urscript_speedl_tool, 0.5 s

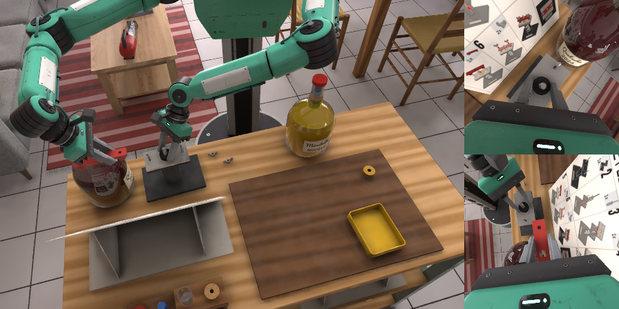R -350 703 521, 46 88 13, 29 0 -96, 26. L -235 824 619, -36 86 -36, -70 0 71, 37. Base. Camera 975, -3 81 59, 100 4 0

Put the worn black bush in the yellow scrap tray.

speedl(in_tool([0.000, 0.000, 0.000, 0.00, 0.00, 0.00]), a=5) # right
rq_move(255) # right
speedl(in_tool([0.019, 0.000, -0.032, 0.00, 0.00, 0.00]), a=5) # left
rq_move(191) # left
set_base([0.000, 0.000, 0.000])
